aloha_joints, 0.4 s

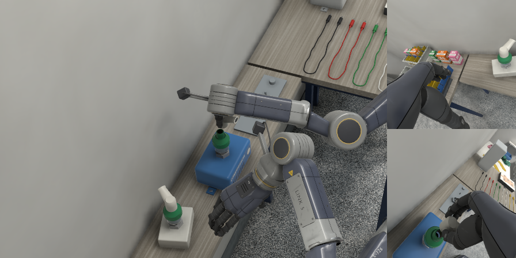R joints -41 82 44 35 -86 -104 93, 627 -53 202, 14 0 -99, 8 -100 1, 21, tips 15 28 124, 24 64 125, 6 65 125, -10 43 56, -22 42 51. L joints 56 97 -66 110 65 -106 86, 481 271 275, 7 -4 -100, -77 -63 -3, 96, tips 15 12 123, 21 -106 124, 4 -106 125, -13 -107 122, -28 -104 102. Torso joints 585. Base. Camera 185 1020 1497, 29 -59 -75, -94 -33 -11
[0.981, 1.693, -1.157, 1.920, 1.129, -1.851, 1.498, 1.00, 0.015, 0.012, 0.123, 0.021, -0.106, 0.124, 0.004, -0.106, 0.125, -0.013, -0.107, 0.122, -0.028, -0.104, 0.102, -0.708, 1.438, 0.763, 0.612, -1.494, -1.819, 1.621, 0.22, 0.015, 0.028, 0.124, 0.024, 0.064, 0.125, 0.006, 0.065, 0.125, -0.010, 0.043, 0.056, -0.022, 0.042, 0.051, 0.585, 0.000, 0.000, 0.000]

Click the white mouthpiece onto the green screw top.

[0.981, 1.693, -1.156, 1.920, 1.129, -1.851, 1.498, 1.00, 0.015, 0.012, 0.123, 0.021, -0.106, 0.124, 0.004, -0.106, 0.125, -0.013, -0.107, 0.122, -0.028, -0.104, 0.102, -0.700, 1.469, 0.762, 0.532, -1.482, -1.826, 1.678, 0.07, 0.016, 0.041, 0.120, 0.023, 0.057, 0.123, 0.006, 0.057, 0.122, -0.010, 0.044, 0.055, -0.021, 0.041, 0.051, 0.585, 0.000, 0.000, 0.000]
